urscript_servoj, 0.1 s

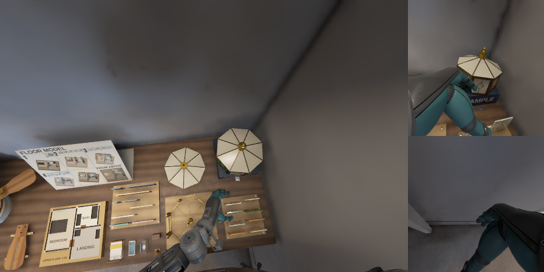R joints -36 -2 -10 36 115 22 16, -157 -222 627, 22 31 -93, -50 -78 -38, 96, tips 15 -12 123, 21 106 124, 4 106 125, -13 107 122. L joints -23 23 -60 113 138 31 -80, 187 -108 979, 0 -72 -69, -100 1 -1, 81, tips 15 2 124, 21 -94 126, 4 -95 125, -12 -96 122. Torso joints 682. Base. Head -7 69. Camera 216 -7 1740, 36 -4 -93, -12 -99 0
servoj([-0.6286, -0.0295, -0.1822, 0.6222, 2.0041, 0.3756, 0.2841]) # right
rq_move(0) # right
set_thumb([0.015, -0.012, 0.123]) # right
set_index([0.021, 0.106, 0.124]) # right
set_middle([0.004, 0.106, 0.125]) # right
set_ring([-0.013, 0.107, 0.122]) # right
servoj([-0.4020, 0.4071, -1.0439, 1.9649, 2.4058, 0.5368, -1.3955]) # left
rq_move(39) # left
set_thumb([0.015, 0.002, 0.124]) # left
set_index([0.021, -0.094, 0.126]) # left
set_middle([0.004, -0.095, 0.125]) # left
set_ring([-0.012, -0.096, 0.122]) # left
set_torso([0.682])
set_base([0.000, 0.000, 0.0000])
set_head([-0.1184, 1.1997])

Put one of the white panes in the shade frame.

servoj([-0.4241, 0.3750, -1.0008, 1.8560, 2.3121, 0.4458, -1.3107]) # left
rq_move(92) # left
set_thumb([0.015, -0.010, 0.124]) # left
set_index([0.021, -0.083, 0.126]) # left
set_middle([0.004, -0.083, 0.125]) # left
set_ring([-0.012, -0.084, 0.122]) # left
set_base([0.000, 0.000, 0.0001])
